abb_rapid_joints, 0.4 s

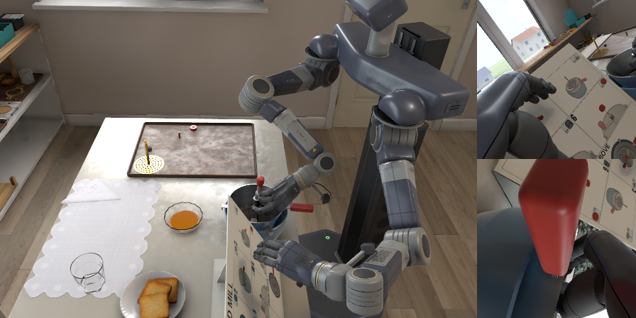R joints -25 88 -119 94 30 -98 59, 417 109 118, 67 -51 -54, 61 79 2, 15, tips 14 30 125, 23 59 125, 6 61 125, -10 43 56, -22 42 51. L joints 69 61 -38 60 105 -104 -65, 473 408 221, 15 -48 -87, -51 72 -48, 96, tips 15 12 123, 21 -106 124, 4 -106 125, -13 -107 122, -28 -104 102. Torso joints 515. Base. Camera 771 953 992, -25 -75 -61, -95 31 2
T_ROB_R: MoveAbsJ [-24.6,88.2,-119.4,93.7,29.7,-97.8,59.4], vmax, fine, tool0;
T_ROB_R: g_MoveTo 15.3;
T_ROB_R: Set_thumb [14.4,29.7,124.7];
T_ROB_R: Set_index [23.1,58.6,125.4];
T_ROB_R: Set_middle [6.2,61.3,125.1];
T_ROB_R: Set_ring [-10.0,42.9,55.8];
T_ROB_R: Set_little [-21.7,41.5,51.2];
T_ROB_L: MoveAbsJ [68.7,60.5,-38.2,60.4,104.5,-103.5,-64.6], vmax, fine, tool0;
T_ROB_L: g_MoveTo 96.0;
T_ROB_L: Set_thumb [15.1,12.0,123.1];
T_ROB_L: Set_index [21.1,-105.7,124.2];
T_ROB_L: Set_middle [4.0,-106.2,125.3];
T_ROB_L: Set_ring [-12.5,-106.9,121.5];
T_ROB_L: Set_little [-28.1,-104.4,102.2];
Set_torso [515.5];
Set_base [0.0,0.0,0.0];

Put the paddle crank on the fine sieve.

T_ROB_R: MoveAbsJ [-24.6,88.2,-119.4,93.7,29.8,-97.9,59.4], vmax, fine, tool0;
T_ROB_R: g_MoveTo 25.9;
T_ROB_R: Set_thumb [14.4,23.4,124.7];
T_ROB_R: Set_index [23.3,67.3,125.5];
T_ROB_R: Set_middle [6.2,68.8,125.3];
T_ROB_R: Set_ring [-10.1,42.1,57.7];
T_ROB_R: Set_little [-21.0,41.1,51.4];
